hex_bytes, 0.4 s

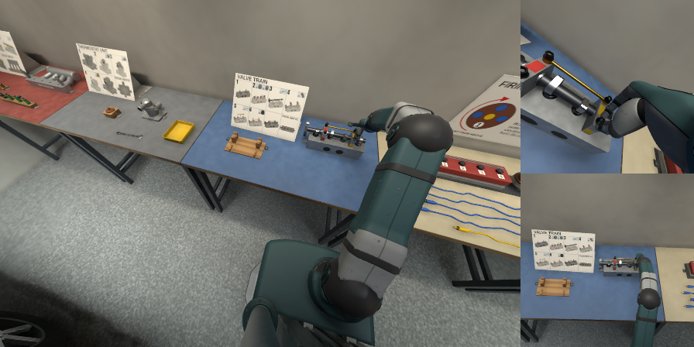R 490 645 641, 1 100 2, 44 -3 90, 2, tips 15 34 125, 16 57 125, 7 45 70. Base. Camera 780, 0 84 54, 100 0 0

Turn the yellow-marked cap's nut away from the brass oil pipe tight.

800800800800800800E8F7A377E81A83987E81A800800800800800800
